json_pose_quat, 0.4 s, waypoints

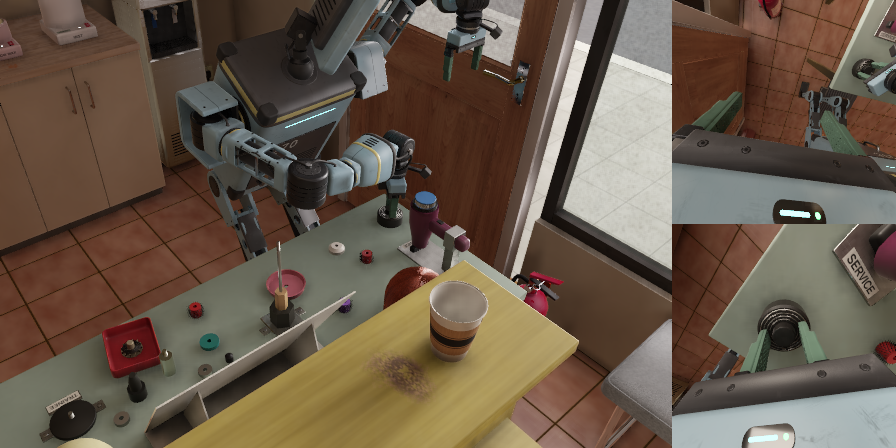R 391 120 844, 0 -1 -100, 83 -56 0, 41. L 327 425 1156, 0 0 -100, 0 -100 0, 110. Base. Camera 1335 -890 1900, -59 50 -63, 64 77 2
{"right": {"position": [0.391, 0.120, 0.844], "rotation": [0.003, 0.883, 0.469, -0.002], "gripper": 0.041}, "left": {"position": [0.327, 0.425, 1.156], "rotation": [0.000, 1.000, 0.001, 0.000], "gripper": 0.110}, "base": [0.000, 0.000, 0.000]}

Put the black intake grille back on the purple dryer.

{"right": {"rotation": [0.000, 0.883, 0.469, -0.002], "gripper": 0.001}, "base": [0.000, 0.000, 0.001]}
